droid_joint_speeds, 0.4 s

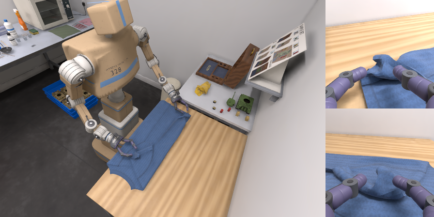R joints -26 -4 18 100 -23 10 87, 388 -303 853, 99 8 -13, 8 -100 0, 35, tips 0 -26 146, 0 25 146. L joints 7 25 -35 83 5 0 116, 514 189 846, 89 -40 -23, -41 -91 0, 35, tips 0 26 146, 0 -26 147. Torso joints 547. Base. Camera 700 -658 1795, -27 61 -75, 86 50 10

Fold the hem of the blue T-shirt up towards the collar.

[-0.20, -0.09, 0.01, 0.68, 0.02, -0.82, 0.19, 0.72, 0.000, 0.000, 0.000, 0.000, 0.000, 0.000, -0.16, 0.17, 0.02, 0.65, 0.03, -0.72, 0.03, 0.72, 0.000, 0.000, 0.000, 0.000, 0.000, 0.000, 0.002, 0.000, 0.000, 0.000]
